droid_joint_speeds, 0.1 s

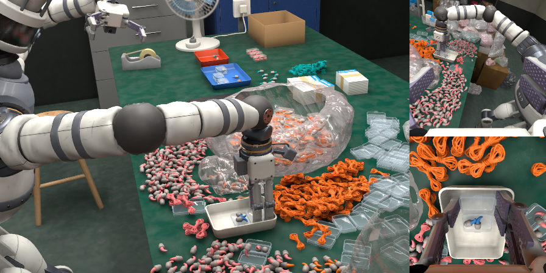R joints 132 43 58 72 109 76 31, 520 -324 770, 0 0 -100, -14 -99 0, 53. L joints 155 69 68 106 -5 -65 129, 355 129 1082, -9 -96 -27, -96 1 28, 120. Torso joints 372. Camera 105 -1182 1410, 30 85 -43, 93 -36 -7

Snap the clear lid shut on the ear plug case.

[0.24, 0.36, -0.10, 0.78, -0.44, -0.45, 0.47, 0.58, 0.00, 0.00, 0.00, 0.00, 0.00, 0.00, 0.00, 0.00, 0.000]
